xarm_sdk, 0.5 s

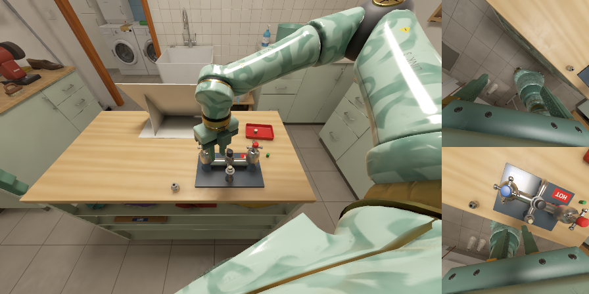R 393 -155 181, 0 1 -100, 13 -99 -1, 27. L 413 303 281, 0 0 -100, 0 -100 0, 110. Base. Head -27 48. Camera 131 -35 535, 59 -30 -75, -45 -89 0
right.set_servo_cartesian([392.9, -155.5, 180.8, -179.6, -0.1, 7.3])
right.set_gripper_position(206)
left.set_servo_cartesian([413.2, 303.1, 280.7, 179.9, 0.1, 0.0])
left.set_gripper_position(850)
base.move(0.0, 0.0, 0.0)
head.move(-26.9, 48.2)

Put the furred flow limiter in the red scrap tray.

right.set_servo_cartesian([379.5, -200.7, 122.2, -180.1, 0.1, 7.4])
left.set_servo_cartesian([413.2, 302.9, 280.8, 180.0, 0.1, 0.0])
base.move(0.0, 0.1, 0.0)
